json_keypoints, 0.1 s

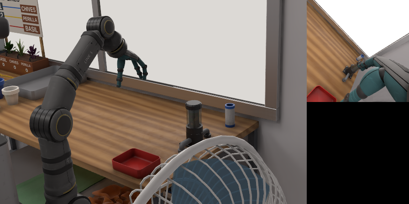R 396 77 1070, 0 0 -100, 100 0 0, 81, tips 13 -10 103, 18 89 104, 3 89 105. Base. Camera -534 -995 1528, 65 68 -35, 70 -71 -7
{"arm": {"points": [396.3, 77.3, 1190.4, 346.1, 77.2, 1070.4, 446.7, 77.2, 1070.4], "thumb": [12.6, -10.2, 103.3], "index": [17.8, 89.0, 104.3], "middle": [3.4, 89.5, 105.3]}, "base": [0.0, 0.0, 0.000]}

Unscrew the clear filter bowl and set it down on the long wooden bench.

{"arm": {"points": [396.6, 77.7, 1190.3, 346.3, 77.6, 1070.3, 446.9, 77.6, 1070.4]}, "base": [38.8, -12.9, 0.037]}
